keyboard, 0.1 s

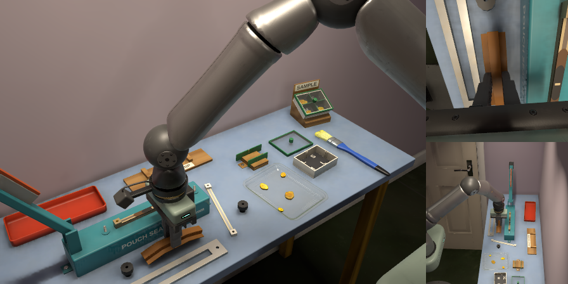R -73 650 580, 0 100 0, -57 0 82, 15. Camera 685, 1 58 81, 100 -1 0

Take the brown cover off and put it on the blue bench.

> f6 x4
